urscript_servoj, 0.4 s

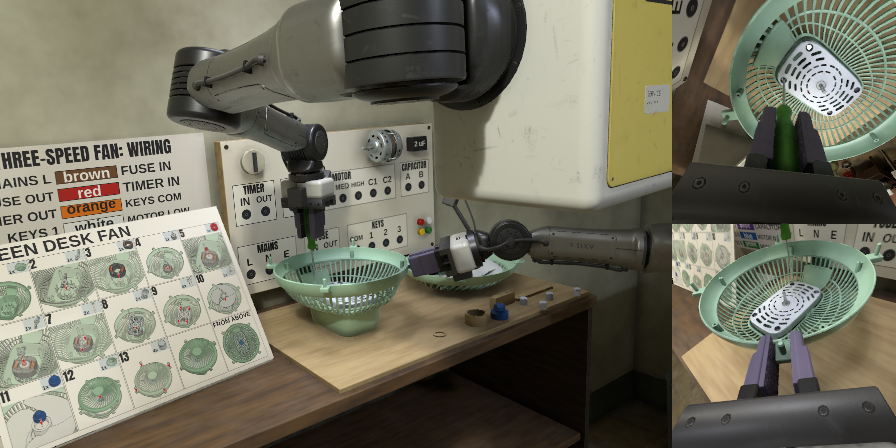R joints -11 37 -24 123 -143 20 -10, 405 -156 133, 74 62 -26, 65 -76 0, 16. L joints 88 4 -108 69 95 -72 -4, 577 -36 196, 0 -1 -100, -93 -36 0, 19. Torso joints 430. Base. Camera -314 591 431, 77 -60 -20, -62 -78 -6
servoj([-0.1974, 0.6391, -0.4163, 2.1476, -2.5018, 0.3523, -0.1696]) # right
rq_move(212) # right
servoj([1.5330, 0.0749, -1.8783, 1.2066, 1.6519, -1.2615, -0.0744]) # left
rq_move(202) # left
set_torso([0.430])
set_base([0.000, 0.000, 0.0000])

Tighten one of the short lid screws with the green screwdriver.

servoj([-0.1974, 0.6423, -0.4166, 2.1502, -2.4997, 0.3525, -0.1693]) # right
rq_move(231) # right
servoj([1.5231, 0.0779, -1.8620, 1.2067, 1.6342, -1.2757, -1.0610]) # left
rq_move(223) # left
